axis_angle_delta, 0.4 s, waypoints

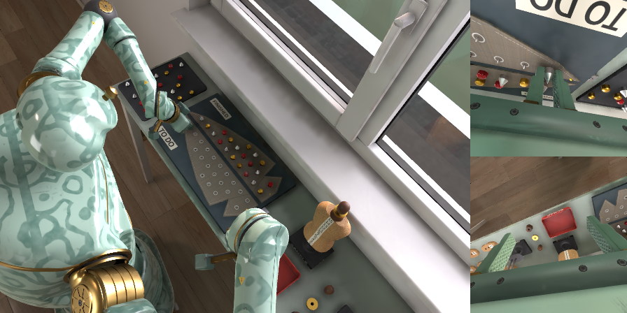R 343 -298 1093, 0 0 -100, 0 100 0, 110. L 438 254 816, 48 10 -87, -19 98 1, 14. Base. Camera 202 -416 1847, 27 42 -87, 90 -44 7

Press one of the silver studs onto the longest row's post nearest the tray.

right position: -0.1 0.0 0.1; rotation: -0.01 -0.99 0.10 0.1
left position: 0.0 0.0 0.1; gripper: 0.0
base: 0.0 0.0 0.0
